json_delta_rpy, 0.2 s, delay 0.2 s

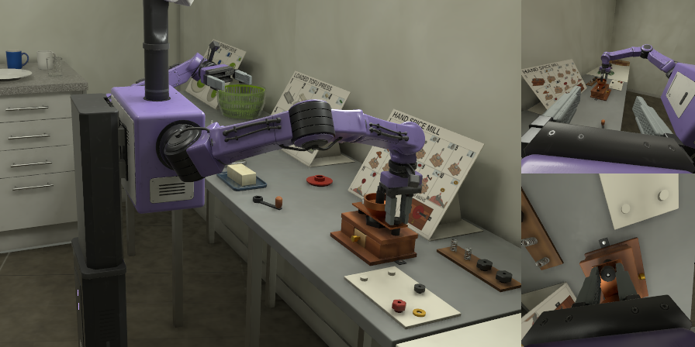R 595 -305 110, 0 0 -100, -100 5 0, 29. L 371 323 344, 31 -95 -7, -95 -30 -7, 94. Base. Camera -345 -1723 784, 35 88 -32, 93 -36 3

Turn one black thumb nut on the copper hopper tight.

{"right": {"position": {"x": -0.4, "y": -0.8, "z": 0.0}, "rotation": {"roll": 0.0, "pitch": 0.2, "yaw": 22.9}}}
